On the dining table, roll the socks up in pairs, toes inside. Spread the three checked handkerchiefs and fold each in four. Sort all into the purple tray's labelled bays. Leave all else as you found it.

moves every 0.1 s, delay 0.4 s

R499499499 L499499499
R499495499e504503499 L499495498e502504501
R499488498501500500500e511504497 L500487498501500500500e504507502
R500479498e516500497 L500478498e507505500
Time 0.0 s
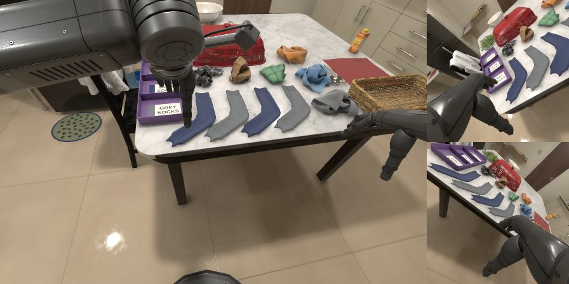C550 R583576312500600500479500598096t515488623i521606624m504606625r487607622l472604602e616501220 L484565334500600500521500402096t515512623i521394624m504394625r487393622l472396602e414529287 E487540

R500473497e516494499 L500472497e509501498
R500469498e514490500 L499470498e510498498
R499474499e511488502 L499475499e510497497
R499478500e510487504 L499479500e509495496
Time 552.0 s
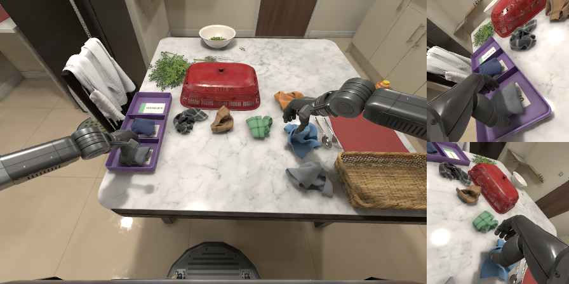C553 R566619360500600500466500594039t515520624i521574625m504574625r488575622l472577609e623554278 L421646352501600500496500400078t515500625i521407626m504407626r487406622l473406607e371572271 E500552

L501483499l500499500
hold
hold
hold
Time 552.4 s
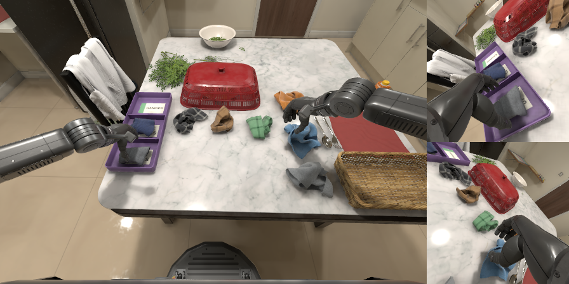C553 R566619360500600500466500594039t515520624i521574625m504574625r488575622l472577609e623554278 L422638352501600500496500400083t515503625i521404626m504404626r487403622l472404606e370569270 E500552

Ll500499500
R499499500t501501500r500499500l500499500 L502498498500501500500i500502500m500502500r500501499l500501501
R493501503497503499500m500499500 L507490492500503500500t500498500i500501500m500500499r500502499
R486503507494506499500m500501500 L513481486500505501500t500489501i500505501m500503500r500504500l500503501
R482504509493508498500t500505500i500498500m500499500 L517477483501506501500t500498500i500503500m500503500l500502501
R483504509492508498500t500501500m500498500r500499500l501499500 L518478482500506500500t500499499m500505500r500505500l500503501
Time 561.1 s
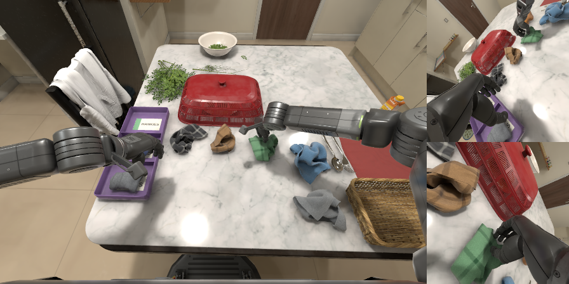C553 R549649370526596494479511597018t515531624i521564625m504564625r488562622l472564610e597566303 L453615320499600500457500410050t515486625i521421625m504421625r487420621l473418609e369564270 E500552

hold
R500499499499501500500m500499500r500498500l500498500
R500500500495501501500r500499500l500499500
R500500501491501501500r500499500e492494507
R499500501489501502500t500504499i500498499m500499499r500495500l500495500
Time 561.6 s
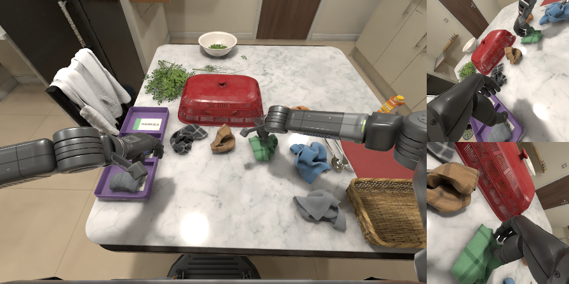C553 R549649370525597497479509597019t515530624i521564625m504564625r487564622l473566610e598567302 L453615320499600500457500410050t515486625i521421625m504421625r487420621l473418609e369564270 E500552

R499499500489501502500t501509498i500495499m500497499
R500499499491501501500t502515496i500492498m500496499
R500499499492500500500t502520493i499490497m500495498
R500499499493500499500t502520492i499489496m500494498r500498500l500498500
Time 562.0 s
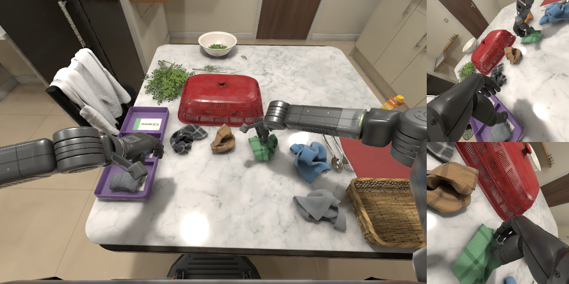C553 R549649370524596488480517597018t515530624i521564625m504563625r488563622l473565610e597566304 L453615320499600500457500410050t515486625i521421625m504421625r487420621l473418609e369564270 E500552

R499499498494500499500i499490497m500495498r500497500l500497500
R500499498495500498500m500496499
R500499498495500498500r500497500l500498500
R500498498496500499500t502510496m500499501l500498500
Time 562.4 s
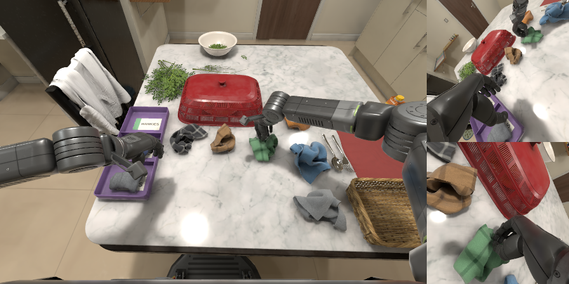C553 R548649369523594475481529594000t516544621i521557624m504558623r488558622l473560610e593565306 L453615320499600500457500410050t515486625i521421625m504421625r487420621l473418609e369564270 E500552

Rt501507497i500491497r500498500
Rt501504499i500493498m500500501l500498500
Rt501502500i500494499m500501501r500499500
Rt500499501i500496499r500499500
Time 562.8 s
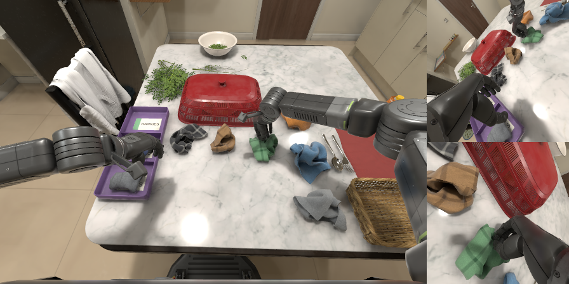C553 R548649368525591467482537591000t515545621i520558625m504553623r487554622l473557610e590565308 L453615320499600500457500410050t515486625i521421625m504421625r487420621l473418609e369564270 E500552

Rt500499501r500499500l500499500
R500499500498501500500t500499500
R500498500493503501500t500497501i500499500m500503501r500503500l500503500
R499497500489505501500t500492502i500504501m500506501r500508500l500505499
R499497500488506501500t500491502i500505501m500506501l499509500
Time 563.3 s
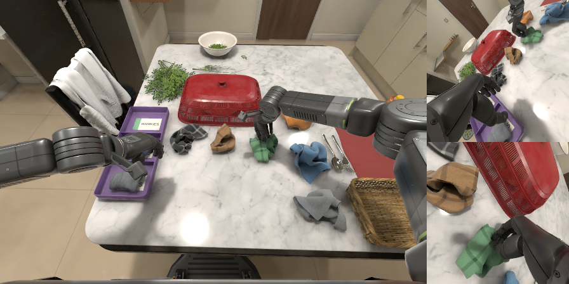C553 R548649368525591467482538591000t515543622i521557625m504554624r488553622l472555610e590565308 L453615320499600500457500410050t515486625i521421625m504421625r487420621l473418609e369564270 E500552

R499498499488507501500t500492501i500506500m500505500r500507500l500508500
R501499498488507501500t500495500m500504500r500505500l500506500
R501499498493505502500t500496500i500503500m500503500r500504500l501504500
R502499496505503503500m500502500r500503500e514495496
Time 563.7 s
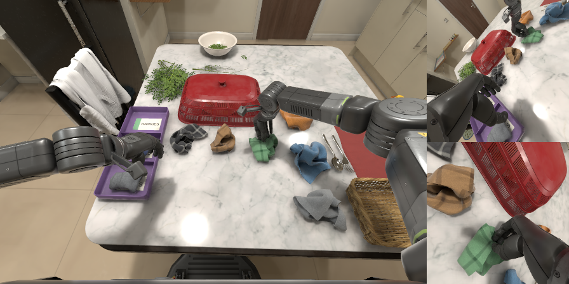C553 R548648368522587456486547587006t515537624i521558625m504558625r488558622l472558609e586566309 L453615320499600500457500410050t515486625i521421625m504421625r487420621l473418609e369564270 E500552

R502499494514502504500t500497500i500503500m500503500r500503500l500503500
R503499492517502505500
R502500492518502506500t500499500i500501500m500501500r500501500l500501500
R502500494517501505500
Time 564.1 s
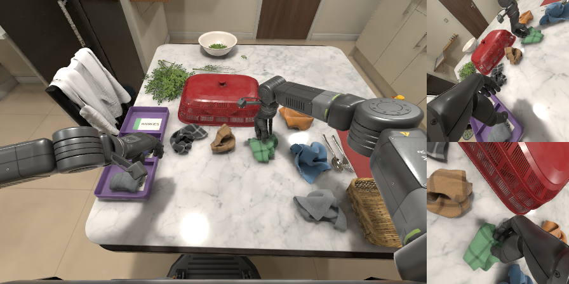C553 R547648367516582444491557582018t515531624i521563625m504563625r487564622l473566609e580568311 L453615320499600500457500410050t515486625i521421625m504421625r487420621l473418609e369564270 E500552

R501501495516501505500m500499500r500499500l500499500
R501501496516501505500
R501501496517500504500t500502500r500496500l500496500
R501502496517500504500t501507499i500498500m500499500r500495500l500495500
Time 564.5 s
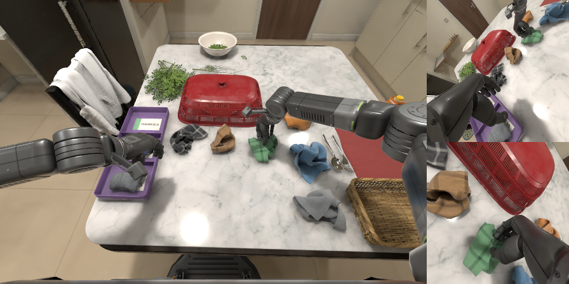C553 R548649366509593465491535593022t515528624i521565625m504566625r487566622l472568609e593565306 L453615320499600500457500410050t515486625i521421625m504421625r487420621l473418609e368564270 E500552

R500501496514500504500t501511497i500495499m500498499e513507488
Rr500497500l500497500
Rt500503500
Rt500497501i500501500
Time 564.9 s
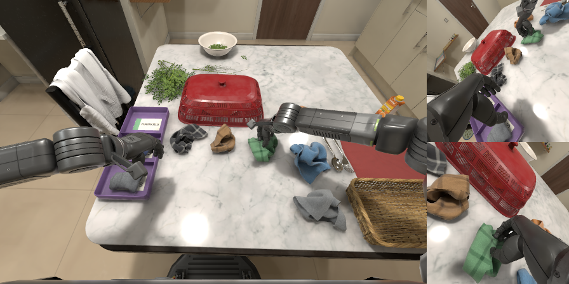C553 R548650365502600491490509599019t515531624i521565625m504565625r487563622l472564609e604568297 L453615320499600500457500410050t515486625i521421625m504421625r487420621l473418609e369564270 E500552

Rm500500501r500499500
Rt500497501r500499500l500499500
Rt500498501i500501501
R500500499t500498501
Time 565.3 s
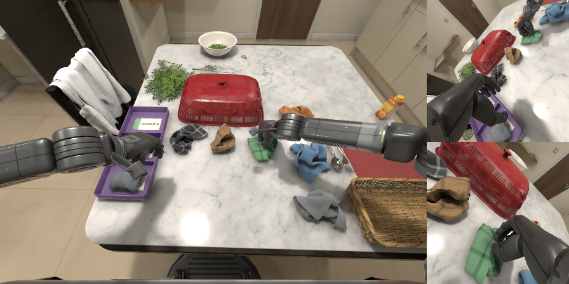C553 R548650365500600497490503599009t516538622i521560624m504563624r487560622l472561609e606568296 L453615320499600500457500410050t515486625i521421625m504421625r487420621l473418609e368564271 E500552

R497502499501500500500r500499500l500499500
R496503499502501500500
R496502499502501500500t500498500r500502500l500502500
R497501498502500500500t500497500i500501500r500505500l500505500
Rt500497500m500501500r500506500l500506500
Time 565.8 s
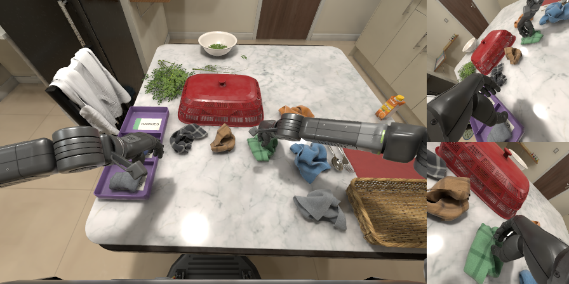C553 R547650365500600497490503599014t515534624i521563625m504563625r487559622l472560609e606568296 L453615320499600500457500410050t515486625i521421625m504421625r487420621l473418609e368564270 E500552

hold
R501499500
Rt500502500i500499500m500499500r500496500l500496500
Rt501509498i500495499m500497499r500494500l500494500
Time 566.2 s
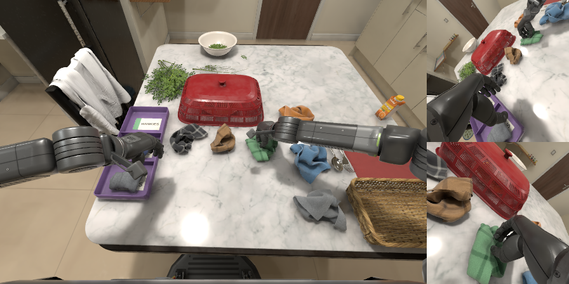C553 R546651365500600500490500600016t515532624i521563625m504563625r487561622l472562609e605570296 L453615320499600500457500410050t515486625i521421625m504421625r487420621l473418609e369564270 E500552

Rt501517495i500491497m500495498
Rt501517494i500491497m500495498r500497500
Rt502519492i500490496m500495498r500498500l501498500
Rt502515493i499490496m500496499
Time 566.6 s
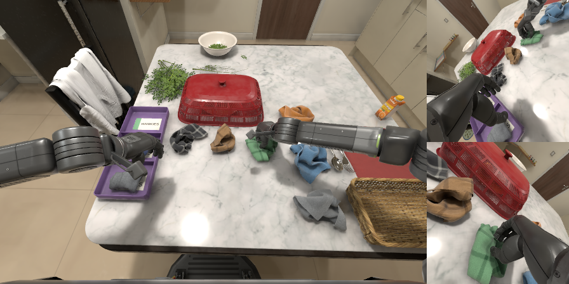C553 R546652365500600500490500600018t515531624i521563625m504564625r487564622l472565609e605570296 L453615320499600500457500410050t515486625i521421625m504421625r487420621l473418609e369564270 E500552

Rt502517492i499488496m500496499r500499500
Rt502518491i499486495m500497499r500498500l500499500
Rm500497500l500498500
Rt503517491i499484494m500497499r500497500l500498500
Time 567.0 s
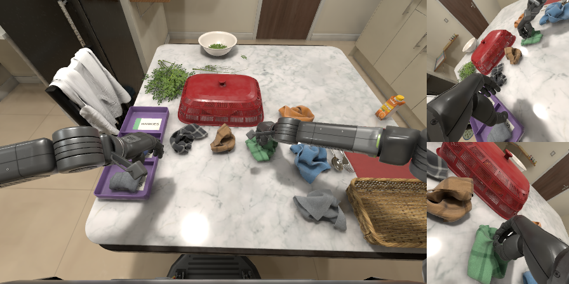C553 R546652365500600500490500600000t516545620i521558624m504558623r487558622l472560609e605570296 L453615320499600500457500410050t515486625i521421625m504421625r487420621l473418609e369564270 E500552

Rt503517491i499483494l500498500
Rt503518491m501497499
Rl500499500
Ri500482494r500499500l500499500
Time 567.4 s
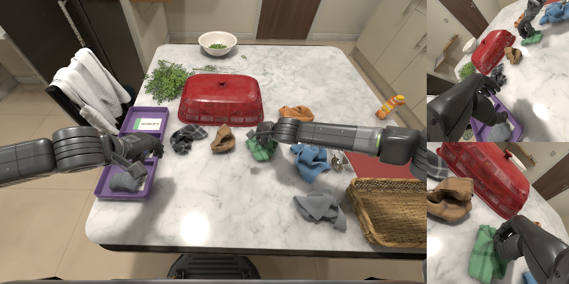C553 R546652365500600500490500600000t515547620i521559625m504554622r487556622l473558609e605570296 L453615320499600500457500410050t515486625i521421625m504421625r487420621l473418609e369564270 E500552

Rt504519490i500482493m500497499l500498500
Ri500481493r500498500
Rt503520490m500496499
Rl500499500
hold
Ri496481492r500499500l500499500
Rt503519490m500496498
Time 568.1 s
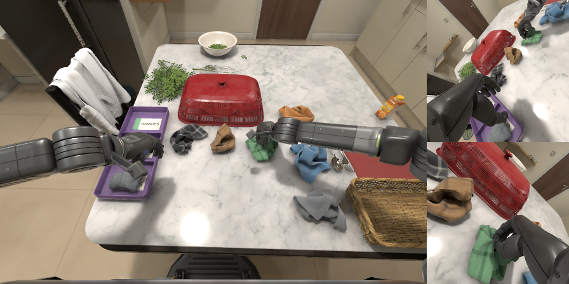C553 R546652365500600500490500600000t516547620i522559626m504552622r487553622l472554609e605570296 L453615320499600500457500410050t515486625i521421625m504421625r487420621l473418609e369564270 E500552

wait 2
R500493499
R500486499
R500482498
R500482497
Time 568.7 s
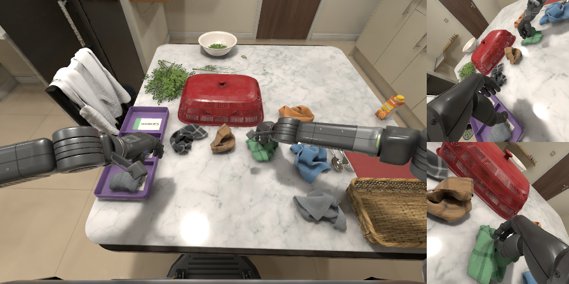C553 R546652365500600500490500600000t515549620i524559626m504552623r487551622l472553609e605570296 L453615320499600500457500410050t515486625i521421625m504421625r487420621l473418609e369564270 E500552

R500482498
R500483498
R500489498
hold
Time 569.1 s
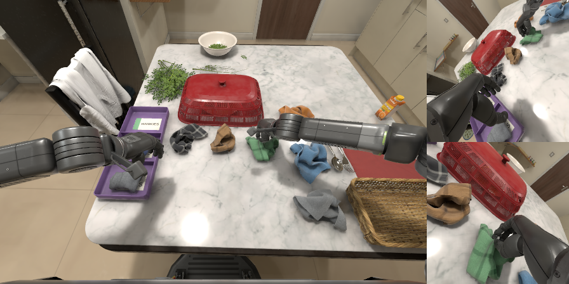C553 R546646364500600500490500600000t515549620i523559626m504552623r487551622l472553609e607567295 L453615320499600500457500410050t515486625i521421625m504421625r487420621l473418609e369564270 E500552

hold
hold
hold
hold
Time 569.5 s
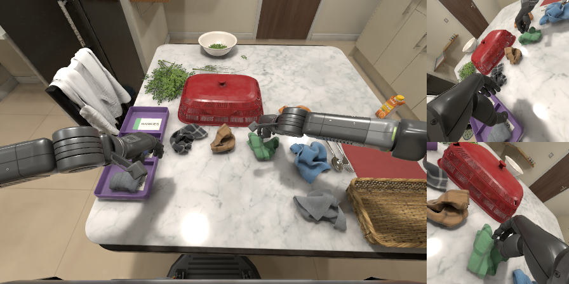C553 R546641364500600500490500600000t515549620i523559626m504552623r487551622l472553609e608565295 L453615320499600500457500410050t515486625i521421625m504421625r487420621l473418609e369564270 E500552

R499499500
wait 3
R500487495501500500500
R499474492502499501500e509486495
R499467491503499501500
R499467490503499500500
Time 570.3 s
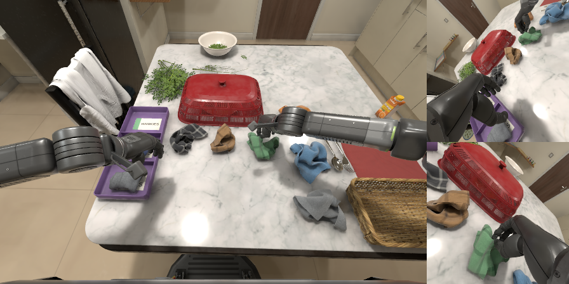C553 R545641364500600500490500600000t515549620i523559626m504552623r487551622l472553609e608565295 L453615320499600500457500410050t515486625i521421625m504421625r487420621l473418609e369564270 E500552

R498467490503499500500
R498467490503499501500
R498468490502499501500
R497468489503498500500e507485494
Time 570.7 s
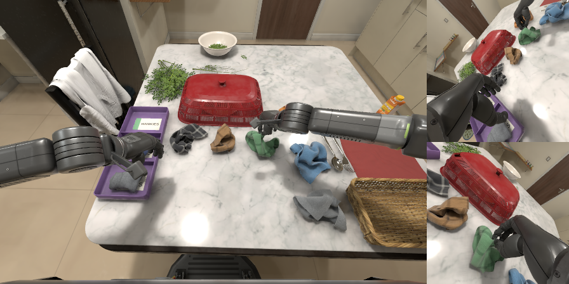C553 R545631362499600503489497599000t515549620i523559626m504552623r487551622l472553609e612560293 L453615320499600500457500410050t515486625i521421625m504421625r487420621l473418609e368564270 E500552

R496467489504498500500
R495468488504498501500
R494467488504498501500
R494467488504498501500
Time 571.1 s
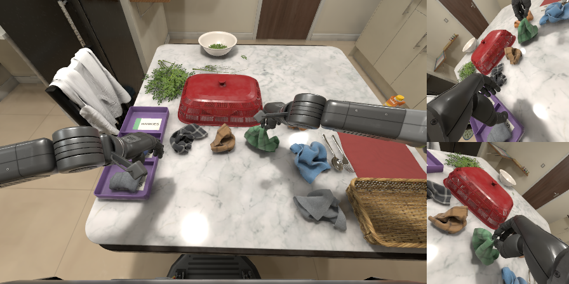C553 R544620358499600507488493599000t515549620i523559626m504552623r487551622l472553609e614556290 L453615320499600500457500410050t515486625i521421625m504421625r487420621l473418609e368564271 E500552

R493467488505498501500l500499500
R493468487505498501500
R492468487505498501500e501486497
R492468488504498501500
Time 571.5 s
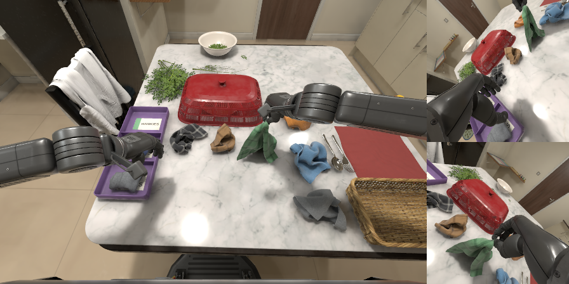C553 R542607354498599513485487598000t515549620i523559626m504552623r487551622l472553609e617551287 L453615320499600500457500410050t515486625i521421625m504421625r487420621l473418609e368564271 E500552

R492468488504498501500
R492470489504498501500
R494471490505498501500
R494471490506498501500
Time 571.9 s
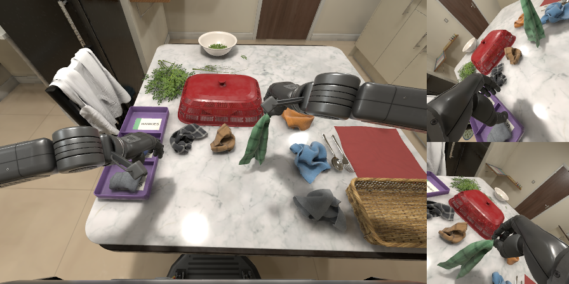C553 R538592349496598521482479596000t515549620i523559626m504552623r487551622l472552609e619545285 L453615320499600500457500410050t515486625i521421625m504421625r487420621l473418609e368564271 E500552

R494472490506498501500
R494472490506498501500
R495472491506499502500e501488496
R495473492506499502500
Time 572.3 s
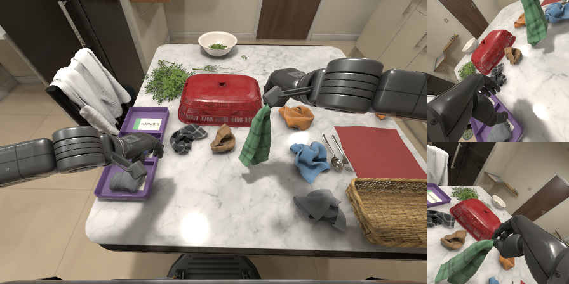C553 R536581345494596526480473594000t515549620i523559626m504552623r487551622l472552609e619542284 L453615320499600500457500410050t515486625i521421625m504421625r487420621l473418609e369564271 E500552

R495474492505498501500
R495476492505498501500
R497484495
hold
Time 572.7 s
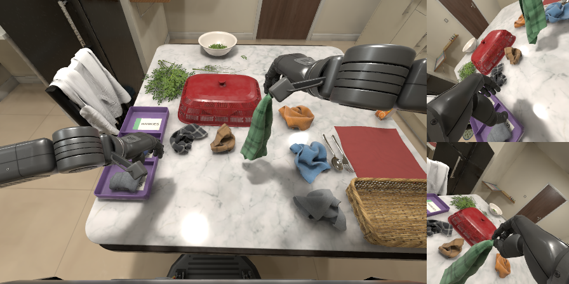C553 R533568341491593535479464591000t515549620i523559626m504552623r487551622l472552609e620537283 L453615320499600500457500410050t515486625i521421625m504421625r487420621l473418609e368564271 E500552

hold
hold
R500499500
R500499500
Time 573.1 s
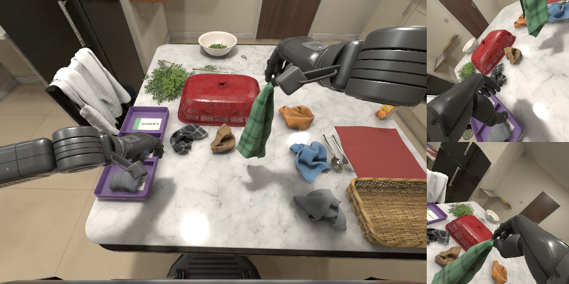C553 R531560339489591540477458588000t515549620i523559626m504552623r487551622l472552609e620535282 L453615320499600500457500410050t515486625i521421625m504421625r487420621l473418609e369564271 E500552

R500499500501500500500
hold
hold
hold
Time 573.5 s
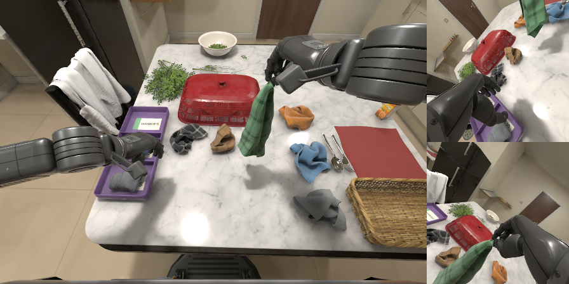C553 R531560339489591540477458588000t515549620i523559626m504552623r487551622l472552609e620535282 L453615320499600500457500410050t515486625i521421625m504421625r487420621l473418609e368564271 E500552

hold
hold
hold
hold
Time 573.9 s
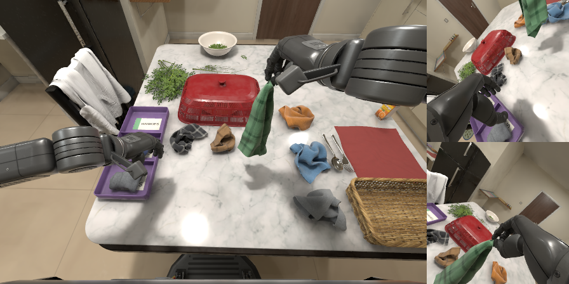C553 R531560339489591541477458588000t515549620i523559626m504552623r487551622l472552609e620535282 L453615320499600500457500410050t515486625i521421625m504421625r487420621l473418609e368564271 E500552

hold
hold
hold
hold
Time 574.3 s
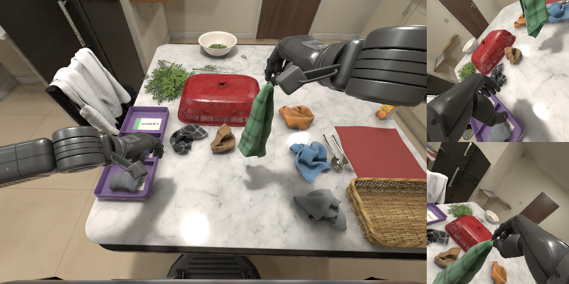C553 R531560339489591541477458588000t515549620i523559626m504552623r487551622l472552609e620535282 L453615320499600500457500410050t515486625i521421625m504421625r487420621l473418609e368564271 E500552

hold
hold
hold
hold
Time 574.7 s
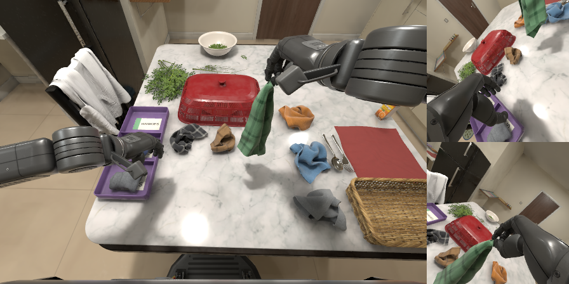C553 R531560339489591541477458588000t515549620i523559626m504552623r487551622l472552609e620535282 L453615320499600500457500410050t515486625i521421625m504421625r487420621l473418609e368564271 E500552

hold
hold
hold
hold
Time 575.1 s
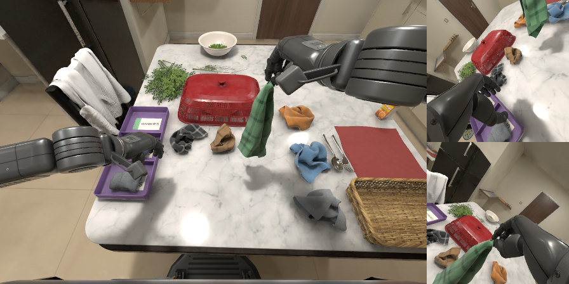C553 R531560339489591541477458588000t515549620i523559626m504552623r487551622l472552609e620535282 L453615320499600500457500410050t515486625i521421625m504421625r487420621l473418609e368564271 E500552

hold
hold
hold
hold
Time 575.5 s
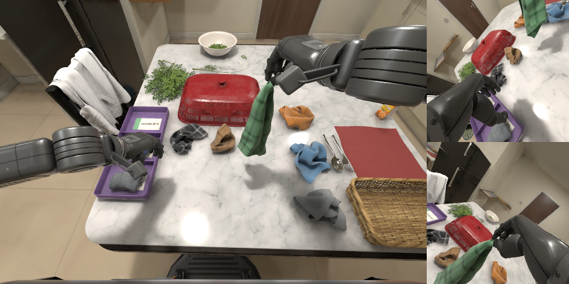C553 R531560339489591541477458588000t515549620i523559626m504552623r487551622l472552609e620535282 L453615320499600500457500410050t515486625i521421625m504421625r487420621l473418609e368564271 E500552

hold
hold
hold
hold
hold
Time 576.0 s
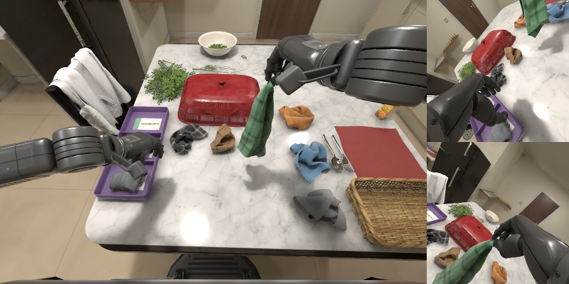C553 R531560339489591541477458588000t515549620i523559626m504552623r487551622l472552609e620535282 L453615320499600500457500410050t515486625i521421625m504421625r487420621l473418609e368564271 E500552

hold
L505497506496500495500t500499500m500501500r500501500l500501500
L511495512491500490500r500502500
L514494516489501487500t501494500i500503500m500502500l500501500
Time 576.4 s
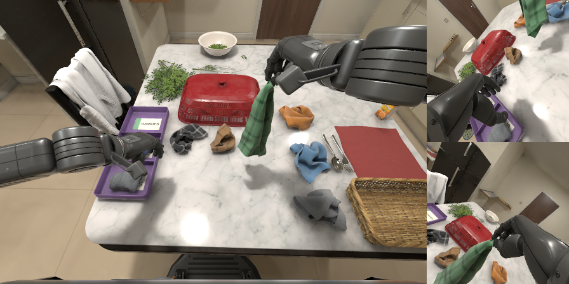C553 R531560339489591541477458588000t515549620i523559626m504552623r487551622l472552609e620535282 L453615320499600500457500410050t515486625i521421625m504421625r487420621l473418609e368564271 E500552

L514494515489501486500t500498500i500502500r500502500l500501500
L514494514489500486500t500496500i500503500m500502500l500501500
L515494514489500487500t500500499i500501500m500501500l500502500
L516495513489500487500t500501500r500501500
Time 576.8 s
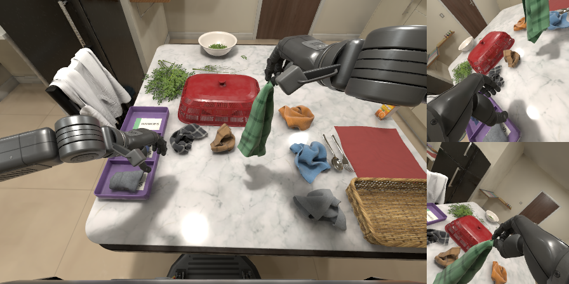C552 R531560339489591541477458588000t515549620i523559626m504552623r487551622l472552609e620535282 L457614323508599492457496410048t515485625i521421625m504421625r487421622l472419609e369564272 E500552

L516496512489501486500t500501500m500501500r500501500
L516497511490501486500r500501500l500501500
L516497511489500487500r500502500l500501500
L518497510489500487500t500495500i500503500m500501500l500501500
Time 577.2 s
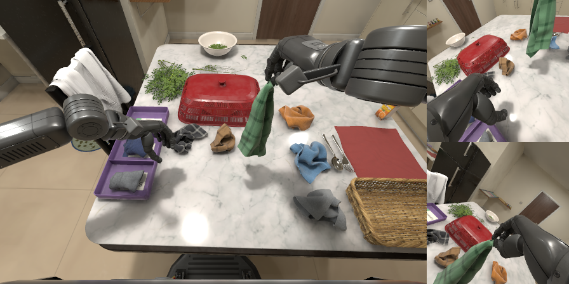C553 R531560339489591541477458588000t515549620i523559626m504552623r487551622l472552609e620535282 L463612328527593476455490411043t515481624i521424625m504423625r487422622l472421609e371565276 E500552

L518497509489500487500t500499500i500501500l500501500
L518498508489500487500t500496500i500503500m500502500l500501500
L518499507490500487500t500501500i500501500m500501500r500501500l500502500e512512509
L519499506491500487500t500501500m500501500e513512510
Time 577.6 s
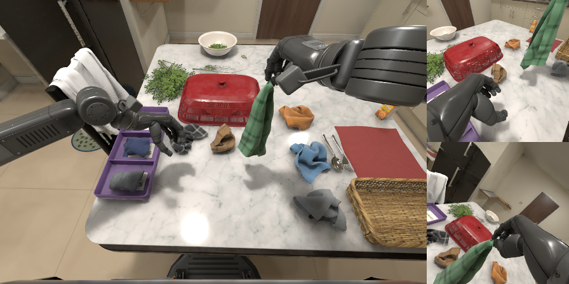C553 R531560339489591541477458588000t515549620i523559626m504552623r487551622l472552609e620535282 L472610333545580460451485414042t515481624i521424625m504425625r487424622l472422609e377569282 E500552

L520499505491500489500t500499500r500502500
L521499504491501490500t500499500m500501500
L521499504492501490500l500501500
L522500504492500489500t500496500i500503500m500502500
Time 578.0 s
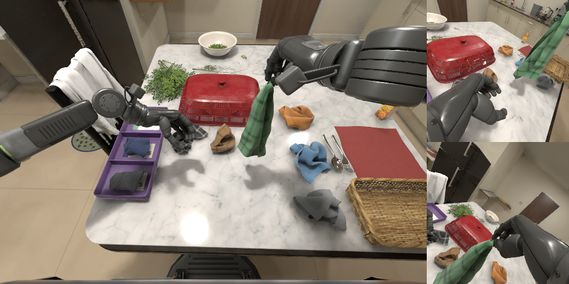C553 R531560339489591541477458588000t515549620i523559626m504552623r487551622l472552609e620535282 L480609336558563449448481417039t515480624i521427625m504426625r487425622l472424609e382575286 E500552

L522500504491500490500t500499500i500501500m500501500r500501500l500502500
L523500503491500490500t500495499i500503499m500502499l500501500
L523500503492500490500t500499500i500501500m500501500r500502500l500501500
L524500502492500490500t500501500r500501500
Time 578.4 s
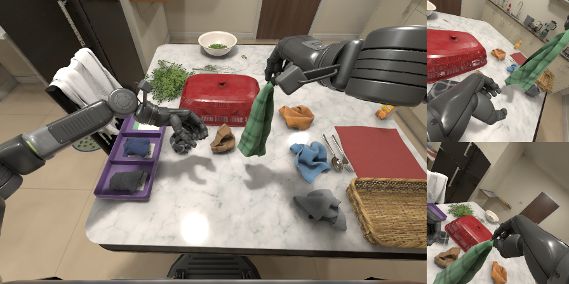C553 R531560339489591541477458588000t515549620i523559626m504552623r487551622l472552609e620535282 L488608337565549442444479420037t515479624i521427625m504427625r487427622l472424609e387579289 E500552

L524500502492500490500t500501500m500501500r500501500l500501500
L525501501492500490500m500501500
L524501500492500490500
L515500499495500493500
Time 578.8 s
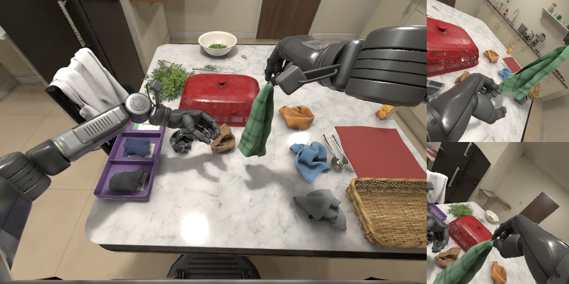C553 R531560339489591541477458588000t515549620i523559626m504552623r487551622l472552609e619535282 L498608339571531437441478423031t515476624i521429625m504429625r487428622l472426609e395587292 E500552

L506499499
hold
L499499499
Le498496501
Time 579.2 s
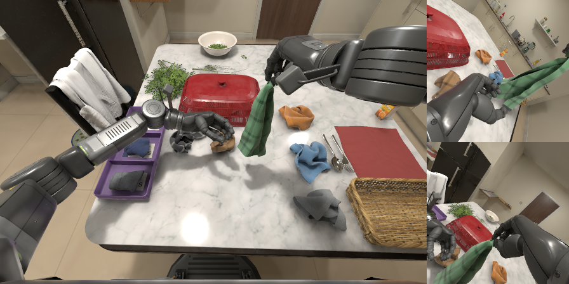C553 R531560339489591541477458588000t515549620i523559626m504552623r487551622l472552609e619535282 L508608339573514434437477426032t515476624i521429625m504430625r487429622l472426609e404594294 E500552

hold
hold
hold
hold
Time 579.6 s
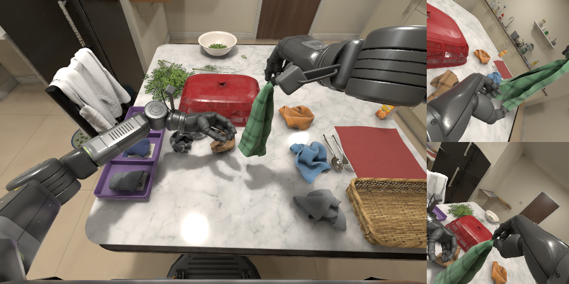C553 R531560339489591541477458588000t515549620i523559626m504552623r487551622l472552609e619535282 L508608339574513434437478426032t515476624i521429625m504430625r487429622l472426609e406595294 E500552

L499499499
L498499499
hold
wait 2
L504500494t500498500i500501500r500501500l500501500
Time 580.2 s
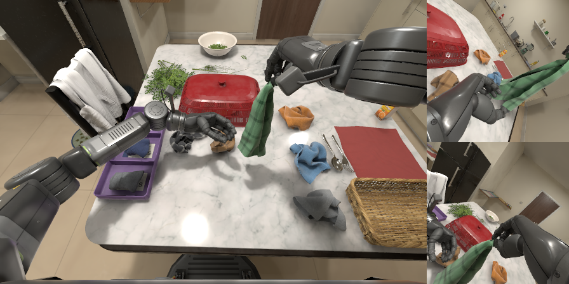C553 R531560339489591541477458588000t515549620i523559626m504552623r487551622l472552609e619535282 L508608339574513434437478426032t515476624i521429625m504430625r487429622l472426609e405594295 E500552

L509501489t500494499i500504499m500501499r500502500l500502500
L511501486499500500500t500499500i500501500m500501500
L510501488t500495499i500503500m500502500l500502500
L509501489t500502500i500499500m500499500r500501500
L508500491t500495500i500503500m500501500r500503500l500503500
